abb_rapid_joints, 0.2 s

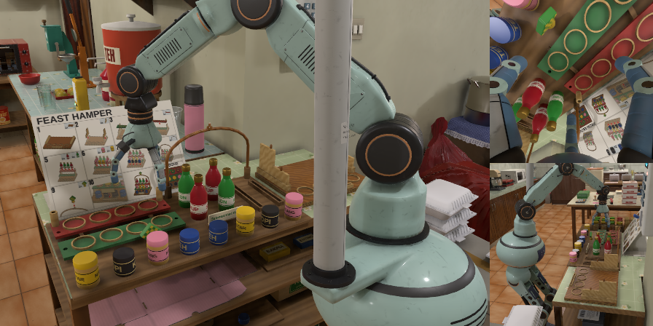R joints -34 36 85 -6 52 27, 460 317 164, 1 -1 -100, 98 19 1, 132, tips 0 -74 146, 64 37 147, -64 37 147. Torso joints 282. Base. Camera -491 666 634, 75 -52 -40, -56 -83 3
MoveAbsJ [-34.1,36.5,85.2,-6.1,52.2,26.5], vmax, fine, tool0;
g_MoveTo 131.9;
Set_thumb [0.0,-74.4,146.5];
Set_index [63.7,37.1,146.6];
Set_middle [-63.9,37.0,146.7];
Set_torso [281.7];
Set_base [0.0,0.0,0.0];

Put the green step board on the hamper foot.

MoveAbsJ [-37.5,42.2,79.6,-6.2,52.0,38.1], vmax, fine, tool0;
g_MoveTo 131.7;
Set_thumb [0.0,-74.2,146.2];
Set_index [64.0,37.2,146.5];
Set_middle [-63.5,37.2,146.6];
Set_base [-0.2,0.2,0.0];
